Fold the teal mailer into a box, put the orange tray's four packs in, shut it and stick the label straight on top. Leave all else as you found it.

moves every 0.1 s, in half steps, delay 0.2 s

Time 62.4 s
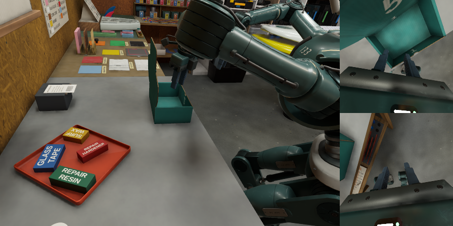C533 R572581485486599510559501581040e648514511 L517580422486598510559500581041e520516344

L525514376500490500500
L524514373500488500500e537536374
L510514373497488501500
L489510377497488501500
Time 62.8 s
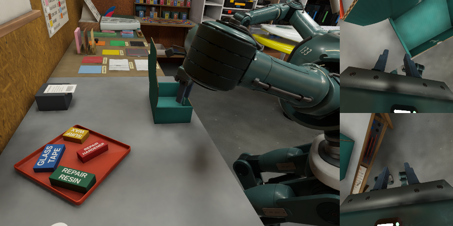C533 R572581485486599510559501581040e648514511 L522583398485598510553499585041e523521322

L454508386498488499500
L425504395498488499515
L403500410498488499500
L393500422497488501500
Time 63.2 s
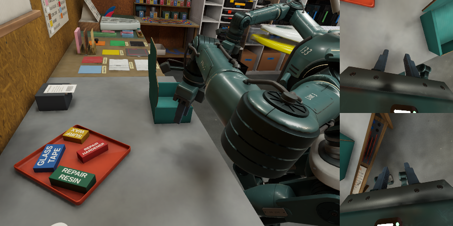C533 R572581485486599510559501581040e648514511 L516585373485598509546499589041e535535296

L385500434497488501500
L382498439497488501500
L378496441499488502500
L377498443499490502500
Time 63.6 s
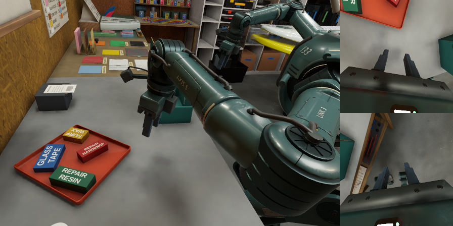C533 R572581485486599510559501581040e648514511 L494585357485599507538499593045e541542290

L378502446499488502500e471468534
L380510447499488502500
L386526449499488502500
L400548453499490502500
